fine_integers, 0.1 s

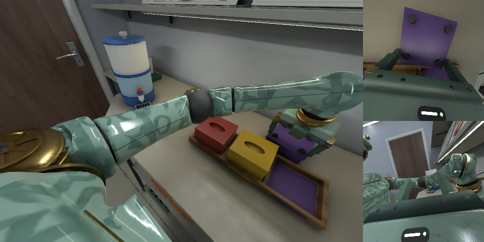R 442 -95 266, 0 92 38, 100 0 0, 63. L 614 -32 75, 26 -5 -97, -18 -98 0, 110. Base. Head 42 43. Camera 173 55 413, 54 49 -68, 67 -74 0
44215,-9492,26566,-9147,-9145,-13706,6319,61391,-3205,7451,30770,-2840,4079,11000,0,0,0,7335,7493

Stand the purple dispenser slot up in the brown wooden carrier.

44238,-9499,26549,-9149,-9140,-13705,6319,61384,-3143,7288,30763,-2843,4060,9200,-4,4,-3,7316,7493
